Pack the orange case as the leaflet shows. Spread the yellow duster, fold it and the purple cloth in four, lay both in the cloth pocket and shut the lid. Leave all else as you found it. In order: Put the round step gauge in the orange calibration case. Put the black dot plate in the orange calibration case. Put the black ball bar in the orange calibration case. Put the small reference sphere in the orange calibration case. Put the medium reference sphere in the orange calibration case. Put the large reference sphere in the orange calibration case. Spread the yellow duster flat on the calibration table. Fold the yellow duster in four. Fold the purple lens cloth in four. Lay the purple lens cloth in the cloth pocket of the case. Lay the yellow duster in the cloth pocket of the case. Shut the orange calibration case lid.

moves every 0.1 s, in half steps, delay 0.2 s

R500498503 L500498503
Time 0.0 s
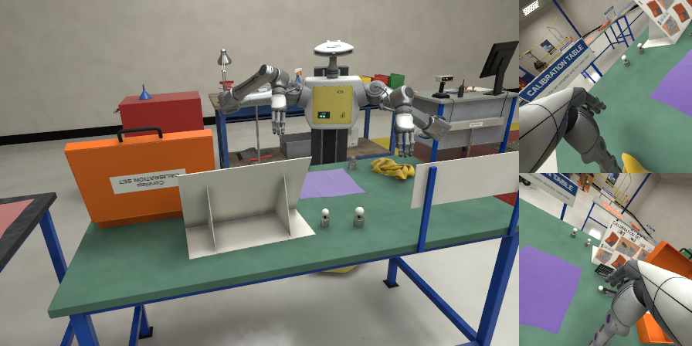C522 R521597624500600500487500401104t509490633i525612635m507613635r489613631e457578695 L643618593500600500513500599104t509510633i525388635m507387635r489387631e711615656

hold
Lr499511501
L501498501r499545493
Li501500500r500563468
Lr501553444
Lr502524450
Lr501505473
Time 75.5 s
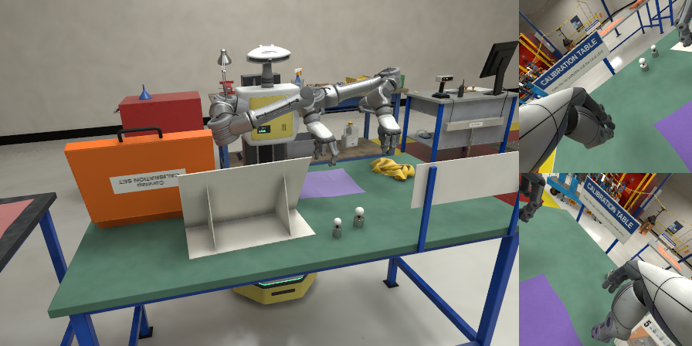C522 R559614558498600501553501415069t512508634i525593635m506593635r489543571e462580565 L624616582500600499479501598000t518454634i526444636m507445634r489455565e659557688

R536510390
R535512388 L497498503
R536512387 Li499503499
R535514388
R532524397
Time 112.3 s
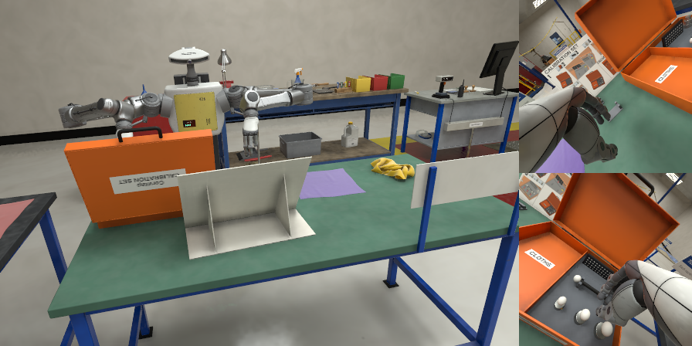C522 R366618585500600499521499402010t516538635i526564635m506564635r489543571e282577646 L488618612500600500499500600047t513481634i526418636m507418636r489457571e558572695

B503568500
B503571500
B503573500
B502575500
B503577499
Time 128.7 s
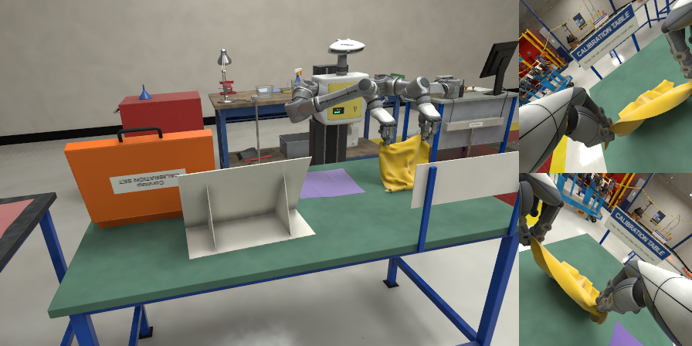C522 R631616607501600499536499407000t517544636i526554636m506554635r489547560e537586653 L678616618500600500478501597000t517458635i527448635m506450635r489453560e742577700

R482564589t505536484 L480564588t504466484
R482562589t505536484 L482562586t504466484
R482562586t505536484 L480562585t504466484
R483564582t505536484 L482562581t504466484
R483564574t505536484 L485564572t504466484e507542516
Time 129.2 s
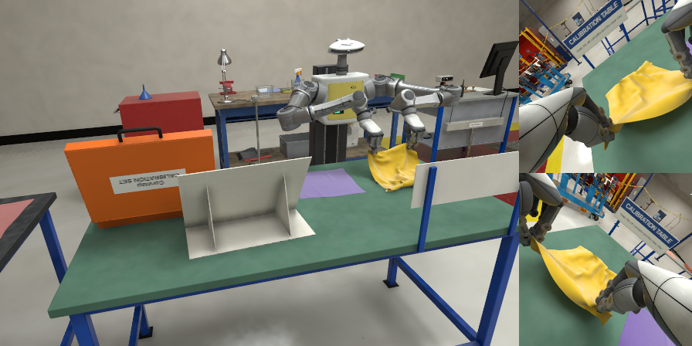C522 R626632629501600500536499407000t517544636i526554636m506554635r489547560e529596657 L673633640500600500478500597000t517458635i527448635m506450635r489453560e747588706

R490560547t505536484 L490560544t504466484
R497556514t505536484e499540513 L497556514t504466484
R503550489t505536484 L501550490t504466484
R504544482t505536484 L504544482t504466484
R504528487t505536484 L503528486t504466484
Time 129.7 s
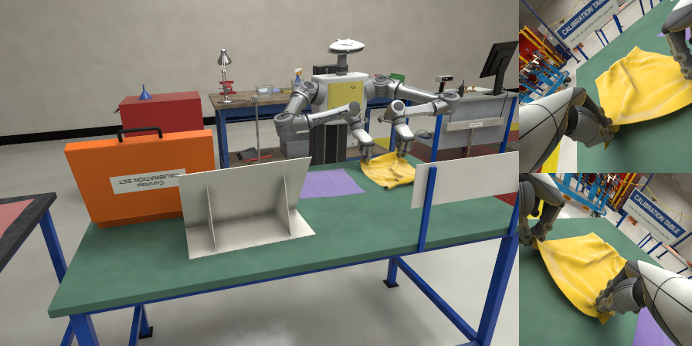C522 R623648640500600500536500407000t517544636i526554636m506554635r489547560e527605661 L671648651500600500478500597000t517458635i527448635m506450635r489453560e748597709

Rt505536484 L501510496t504466484
Rt505536483 Lt504466484
Rt505536483 L500504500t504466484
Rt505536483 Lt504466484
R497508503t503528488i497491496m500493495r500499501 L500504503t503474489i496507497m500506495r500501502
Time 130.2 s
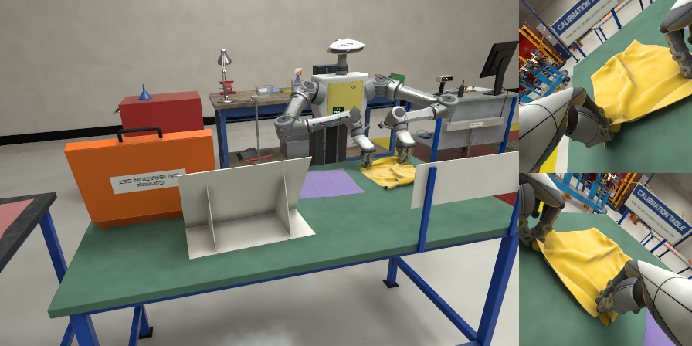C522 R624652638500600500536500407000t517544636i526554636m506553635r489547560e527606661 L671652648500600501478499598000t517458635i527448635m506450635r489453560e747600709

R494508506t499502497i500511501m501512500r500498505 L500506506t499499497i499490501m501485501r500502505
R492508509t496480499i501530501m501529501r500497509 L500506508t496522499i499471501m501467501r500504508
R492508509t496473499i500528500m501532501r500499507 L501506510t495528500i499468500r500503508
R493506507t495468499i499525499m500528500r500499506 L503504508t495528500i500469500m499479500r500501506
R493506507t496471497i498522497m500518498 L503506508t498513499i498475498m499481499r500499504
R494506509t497477497i498518497m500510499 L503506508i498482498m499484499r500499502
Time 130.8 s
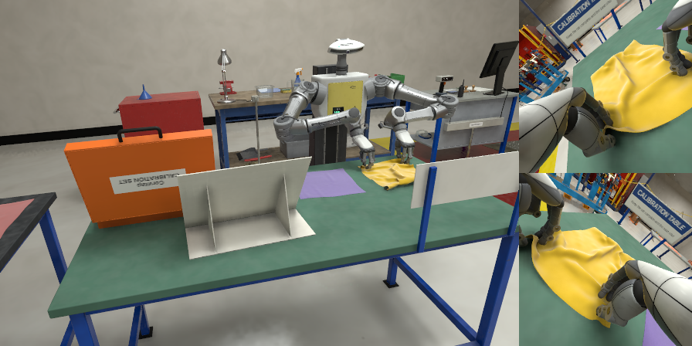C522 R623652639501600500536500407035t515528634i526577636m507582635r489544568e526607661 L671652650500600500478500598039t514478635i526424635m507422635r489457569e748600710

R494504509t497481497i499514498 L501504510m500486499
R494502509t499498500i500500501m500501501 L501502510i500499500m500492500
R494502509t502522501i501485502m500492501r500500498 L500502511500500500500i502508502m501497501
R493502510t500502503i501494502m500498502r500500501 L501502513i502509502m501500502
R492502511t500499501i501497501m500495501r500500501 L501502513t499503501i501507501m500503501
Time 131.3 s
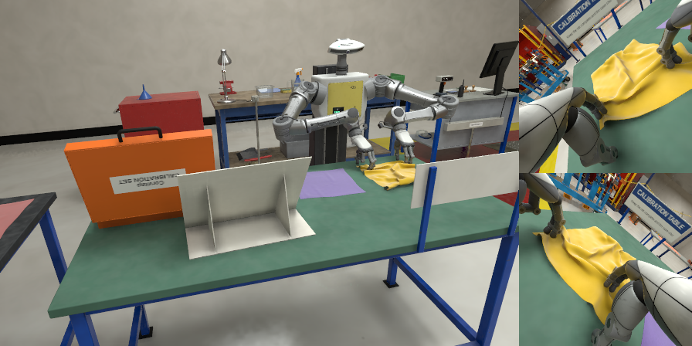C522 R622653641501600500536500407073t511505632i524594634m507595634r489544571e525607662 L671653651500600500478500597064t513484633i524404634m506404633r489456571e748600711

R493504510t499496501m500497501 L500504511i500506500m500506501
R493504510t500502500i500498500m500498500 L500504511t500500501i500506500m500507501
R493504510t501516499i500491500m499492500r500500497 L500504511t500501500m500507501
R493504510t502527496i499485498m499486498 L499504513m500507501
R493504510t500499500i500502500m500498501r500500499 L499504513
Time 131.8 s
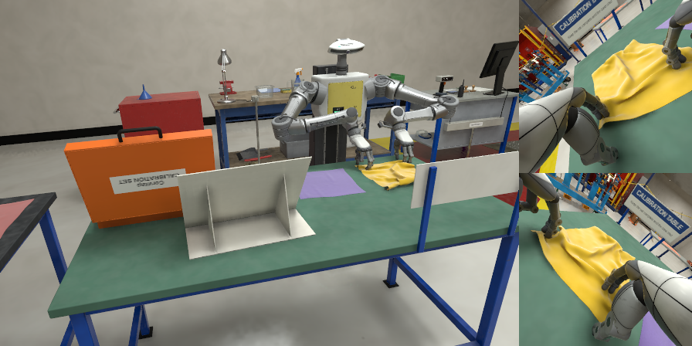C522 R621652642501600500536499407060t512513634i525587635m507591635r489544571e523606662 L671652654500600500478500597058t513484634i526413635m507407635r489456571e749601712

R493504510t498490501r500500502 L500504511m499505500
R494492506i501510501 L500494506i500499500m499505500
R499478496t499493500i501507501m500505501 L503478497i500498500
R503458477i500502501 L504458479m500502500e503462489
R508444463t500499500i500499500m500501500 L508444463m501498500
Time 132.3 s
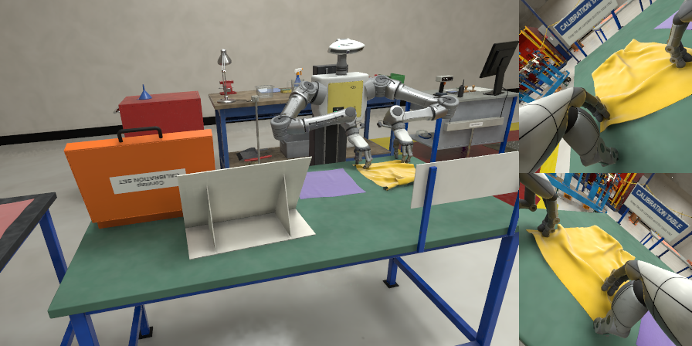C522 R619652644500600500536500407057t513515634i526588635m507587635r489544571e522605662 L671652655500600500478500598056t512486634i526414635m506414635r489456571e749600712

R510438453m500499500 L510438453
R511438449t500501500i500498499 L510438450m500497500
R508446455i500499500e514478489 L510446456
R507460467 L507458467m500499500
R503476483 L504474482
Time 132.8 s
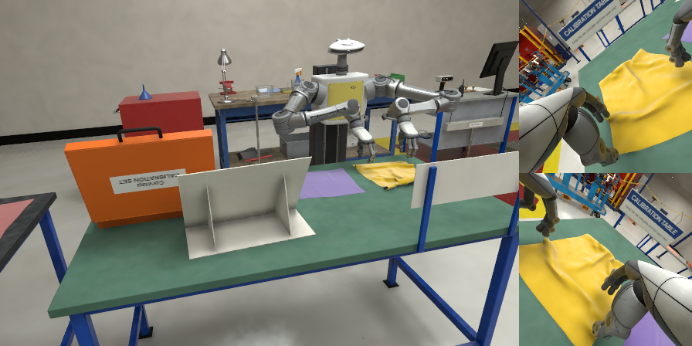C522 R622638633500600501536500407058t513514634i526588635m507588636r489544571e526597659 L674638645500600501478500597057t512486634i526413635m507413635r489456571e749589708

hold
hold
hold
R497504508500506500500t500501500i500499500m500499500 L497506506500504500500t500498500i500501500m500501500
R494510517497514500500 L494512509500506500500
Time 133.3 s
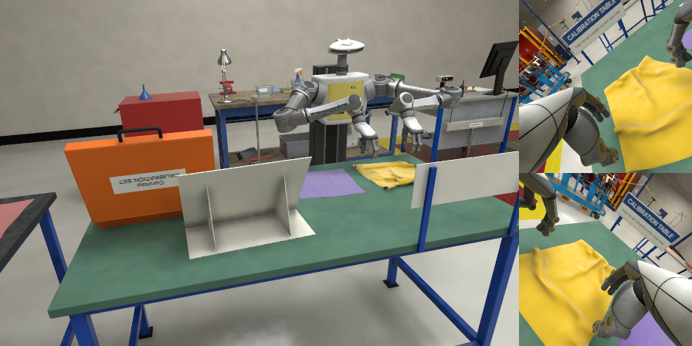C522 R622634630500600501536500407057t513514634i526588636m507588636r489544571e526596658 L675634641500600500478500597058t512486634i526413635m507412635r489456571e749587708

R490518527497520500500 L493520510499510499500t500499500
R485524535500526500500 L492524514499514499500
R483530540500528500500 L490528516499514501500
R483530540499528501500 L489528514499514501500
R486524534499522501500 L490526513500512500500
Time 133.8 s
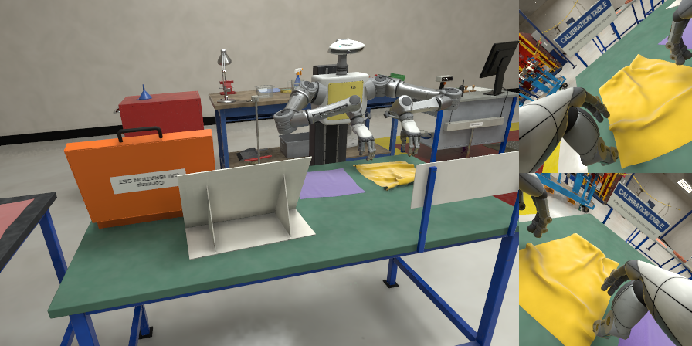C522 R620638635501600500521500402056t513515634i526587636m507587636r489544571e527598658 L673638643501600500486500599056t513485634i526414635m507413635r489456571e749589709

R487518527501514501500e507502499 L492518511500508500500
R493510516501508501500 Le501502501
L499502504
hold
hold
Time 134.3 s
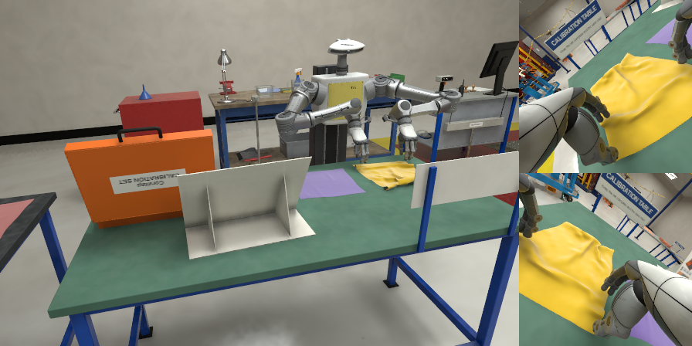C522 R617644641500600499507499400056t513515634i526587636m507587636r489544571e529600658 L671643645500600500493500600056t513485634i526414635m507413635r489456571e750592711

R499514501t501503500i500496500m500496500 L499514501t501497500i500503500m500504500
R497530503t501505500i500495500m500495500 L499530501t501495500i500505500m500505500
R497538503i500495500m500495500 L499538501i500505500m500505500
R500534503t501504500i500495500m500495500 L501534501497500500500t501496500i500505500m500505500
R500526503t501504500i500494500m500495500 L501526501t501496500i500505500m500505500
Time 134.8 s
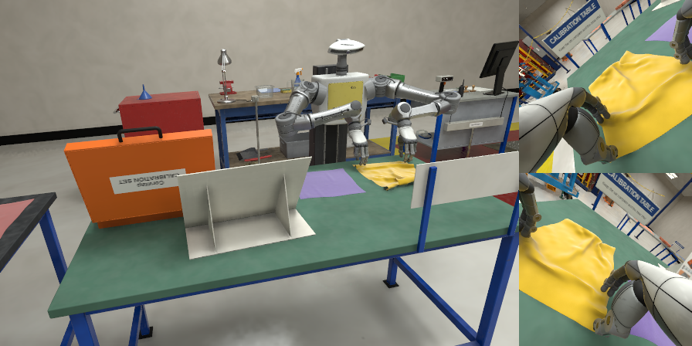C522 R617647641500600499507499400048t513518634i526583636m507583636r489544571e528602659 L671648645500600500493500600048t513482634i526417635m507417635r489456571e750595711

R500516503497500500500i500494500m500495500 L500516503t501496500i500505500m500505500
Rt501503500i500494500m500495500 L499508501t501496500i500505500m500505500
Rt501504500i500494500m500495500 Lt501496500i500505500m500505500
R499502501i500494500m500495500 Lt501496500i500505500m500505500
Rt501504500i500494500m500495500 Lt501495500i500505500m500505500
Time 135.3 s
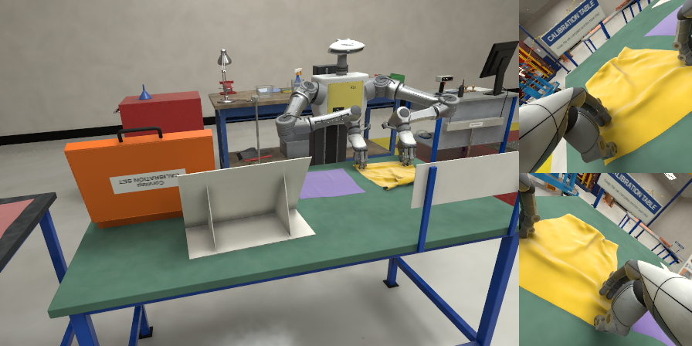C522 R617652642500600498507498400035t514523634i526573636m507575636r489544571e528605660 L672652645500600499493501600035t514477634i526426635m507425635r489456571e750599712

Rt501504500i500494500m500495500 Lt501495500i500505500m500505500
Rt501504500i500494500m500495500 Lt501494500i500505500m500505500
Rt501505500i500494500m500495500 Lt501494500i500505500m500505500
Rt501505500i500494500m500495500 Lt501494500i500505500m500505500
Rt501505500i500493500m500495500 Lt501493500i500505500m500505500
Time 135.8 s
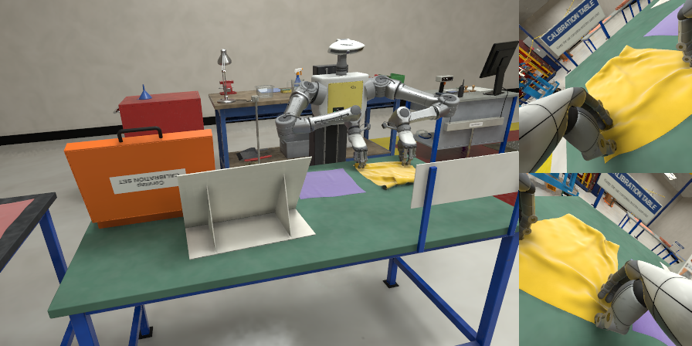C522 R617652642500600499507499400023t515526634i526564636m507567636r489544571e528605660 L672652645500600499493501600023t515473635i526433635m507433635r489456571e750599712

Rt501505500i500493500m500494500 Lt501493500i500505500m500505500
Rt501506500i500493499m500494500 Lt501493500i500505500m500506500
Rt501506500i499492498m500494500 Lt501492500i500506500m500506500
Rt501506500m500494500 Lt501491499i500506500m500506500
Rt501506500m500494500 Lt502491499i500506500m500506500
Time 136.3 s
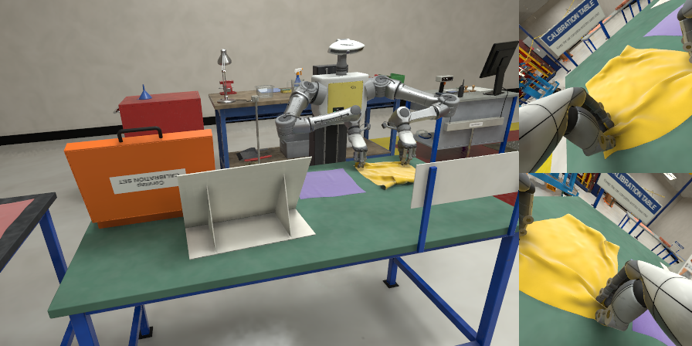C522 R617652641500600499507499400009t515532634i526555636m507559636r489544571e528605660 L671652645500600499493501600011t515467635i526440636m507441636r489456571e750599712

Rt501506500i500499500m500494500 Lt501495499i499506499m500507499
Rt501507500 L500504503t502484495i498507497m499507496r500500499
Rt501504499i500499500m500499499 Lt503472490i496512495m498512493r500500497
Rt502516495i498494497m499493496r500500499 Lt505464485i495514493m498516490
Rt503527490i496489495m498488493r500500497 Lt504467486i496513494r500500497
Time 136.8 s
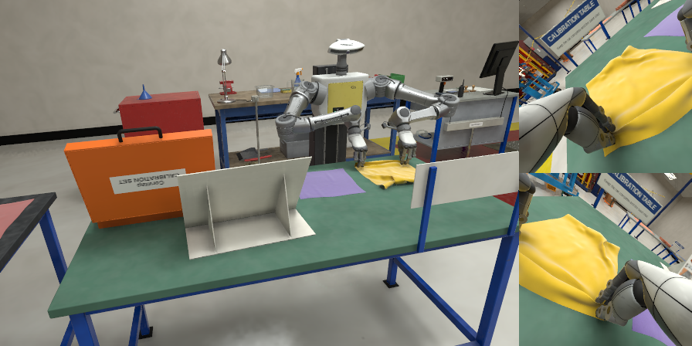C522 R617652642500600499507499400000t516536636i526553635m507552636r489544571e528605660 L671652645500600499493501600000t516462635i525448635m506446635r489456570e750599712

R499500499t504535485i495486493m498485491 L500500500t504467486r500500497
R499486499t504535486r500500497 L500486500t504468486i500516493r500500497
R499470501501500501500t504535486r500500497 L501470501t504469486i496514494m499512493r500500497
R500460503t504535485r500500497 L500460503501500501500t504469486r500499497e503468494
R500462503503498500500t504534485r500500497 L500462503t504469486r500499497
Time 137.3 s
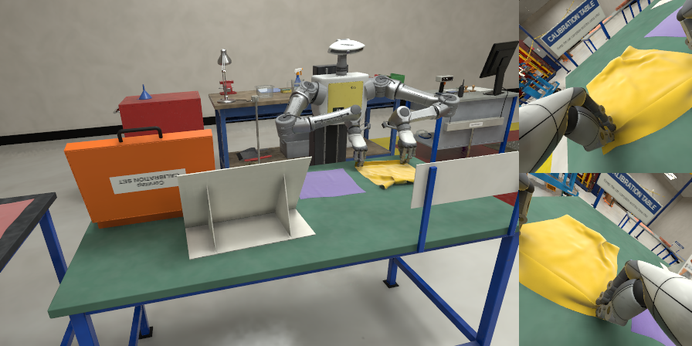C522 R617650641500600499507499400000t516537635i524551634m506550635r489544567e528603659 L672650645500600499493501600000t517459634i528448635m506448634r489456565e750598712

R500476503t504534485r500501497 L499476501t504469486r500499497
R499490501500500500500t504534485r500501497 L499492501501500499500t504469486i494513494r500499497
Rt504534486r500501497 Lt504469486
Rt504534486r500501498 Lt504469486i495514494r500499499
Rt504534486r500501498 Lt504468486i497516493r500499499
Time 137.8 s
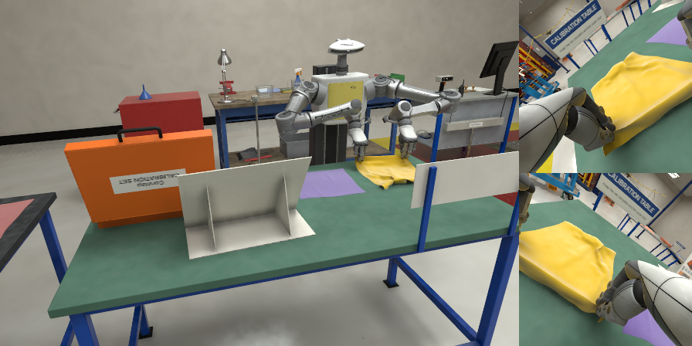C522 R617645641500600500507500400000t516537635i524551634m506550635r489545562e528600658 L671645645500600500493500600000t517459634i524446635m508448634r489455561e750593711

Rt504534485r500501499 Lt504468486m497513493
Rt504534485r500501499 Lt504468486
Rt504534485 Lt504468486
Rt504534486 Lt504468486
Rt504534486 Lt504468486
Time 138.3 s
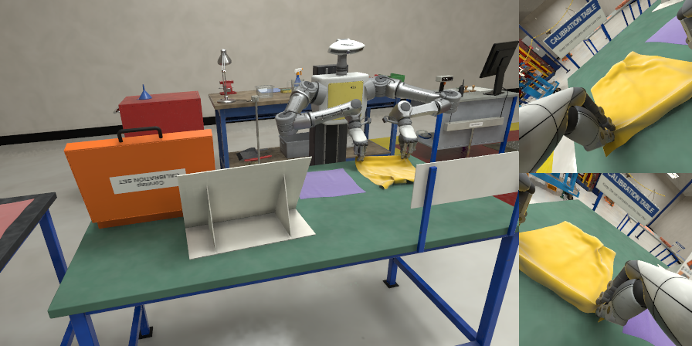C522 R617645641500600500507500400000t516537635i524551634m506550635r489546560e528600658 L672645645500600500493500600000t517460635i526447635m506448634r489454560e750593711

Rt504534486 Lt504468486
Rt504534486 Lt504468486
R503490492499500499500t504534486 L503488492497500500500t504468486
R507474476496498499500t504534485 L506472477494500500500t504468486
R513454453493498499500t504534485 L513454459492498500500t504468486
R517438435490498499500t504534486e514470489 L517438443490496499500t504468486
R521428425487496499500t504534486e516466487 L520426432487496499500t504468485
R521426422484496499500t504534486e518462487 L520424429486496497500t504468485
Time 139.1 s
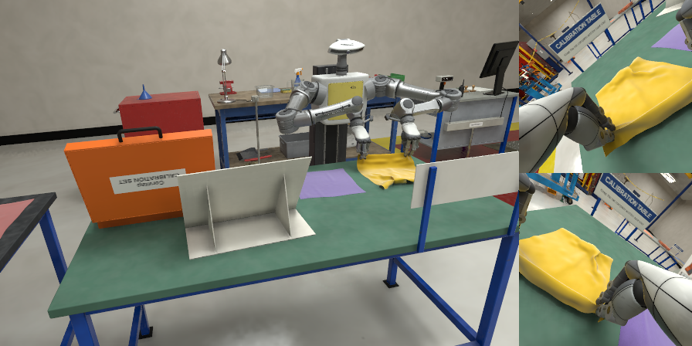C522 R619639634500600497508497400000t516537635i524551634m506550635r489546560e529597657 L673639639500600496492504600000t517459635i526447635m506448635r489454560e750591710

R522422421483496497500t504534486e518458487 L521422428484496499500t504468485
R522422421484496496500t504534485e520460489 L520422429484496499500t504468486
R522424421486496497500t504534485e521468490 L520422429484496499500t504468486
R521424422484496499500t504534485 L520424429486496497500t504468486
R521422419484496499500t504534485 L521422428486496497500t504468485
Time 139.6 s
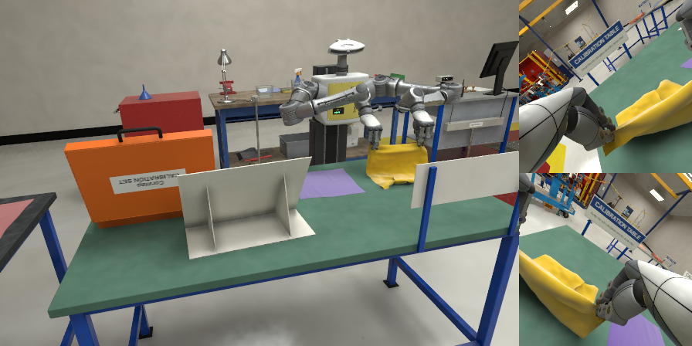C522 R626618611502599484512484402000t516537635i524551634m506550635r489546560e535585654 L679618618502599484488516598000t517459635i526447635m506448635r489454560e747580705

R520424421486496497500t504534485 L520424429484496499500t504468485
R521424419484496496500t504534485 L520424429484496499500t504468485
R522426421483496497500t504534485 L521424428484496499500t504468485e473472476
R521426419484496499500t504534485 L520424426484496499500t504468486e467468473
R522426418486496497500t504534485 L522426426487496499500t504468486
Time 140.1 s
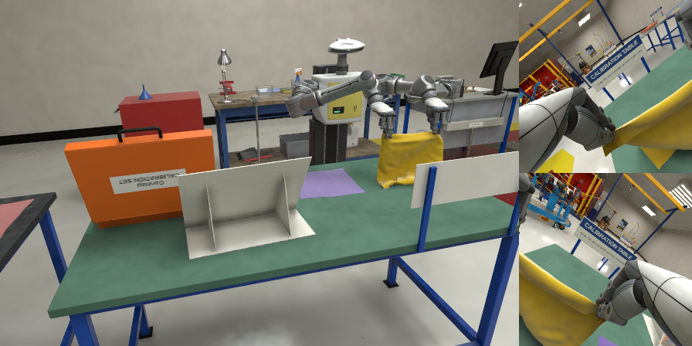C522 R632599590504596473515473405000t516537635i524551634m506550635r489546560e543575651 L685599598504596473486527595000t517459635i526447635m506448635r489454560e742572700

R522426418487496496500t504534485 L521428425487496499500t504468485
R522426415487496496500t504534485 L521428425487496499500t504468485
R522428415486496497500t504534485 L521430425487494496500t504468485
R522430418486496497500t504534485 L521428425487494496500t504468485
R520440426486496497500t504534485 L517440432487496499500t504468486
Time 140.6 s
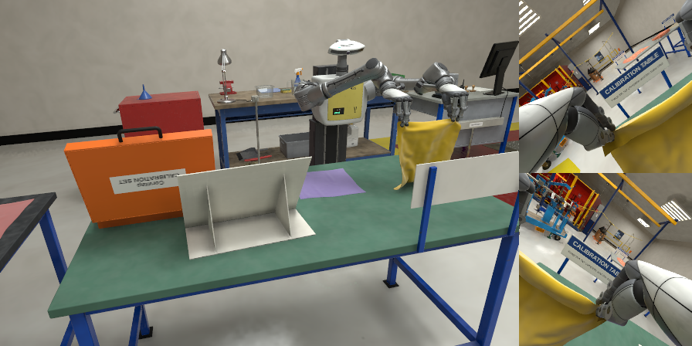C522 R638581568507593465518464408000t516537635i524551634m506550634r489546560e555566650 L691580578507593464482536591000t517459635i526447635m506448635r489454560e732565692

R517458438489496497500t504534485 L514458446487496499500t504468486e455486472
R508496477492496497500t504534486e518512499 L506498483t504468485
R497542525t504534486e472544494 L496542530t504468485
R485578561500500500500t504534486e442562496 L487578564501500499500t504468485
R482582575507500501500t504534486e446556497 L483582576507500501500t504468485
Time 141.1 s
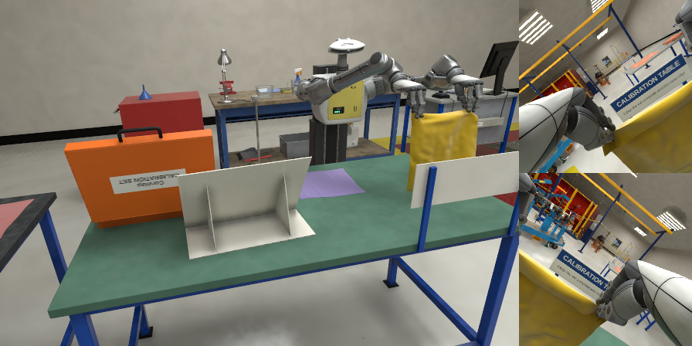C522 R641576557510591459520458412000t516537635i524551634m506550634r489546560e562565650 L694575569509590458480543588000t517459635i526447635m506448635r489454560e727563689

R482580581511500503500t504534486 L482580581511500503500t504468486
R482578583514500503500t504534486 L480580582514500503500t504468486
R482578583516500504500t504534486 L480580582517500503500t504468485e531532523
R482580583518500504500t504534486 L480580582517500503500t504468485e528526523
R482580583518500504500t504534486 L482580583517500503500t504468485
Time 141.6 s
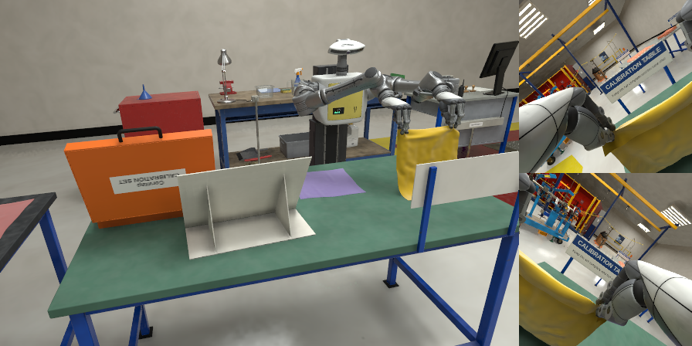C522 R637594575508593465520464409000t516537635i524551634m506550634r489546560e550574650 L690594587508593464480536591000t517459635i526447635m506448635r489454560e737572696

R482580583516500504500t504534486 L483580582517500503500t504468485
R483574582516500504500t504534486 L482576581517500503500t504468486
R483574582517500503500t504534486 L480574582517500503500t504468486
R483570582518500504500t504534486 L480570582517500503500t504468485e518526521
R482568581517500506500t504534486e479538510 L482568581517500503500t504468485e517524520
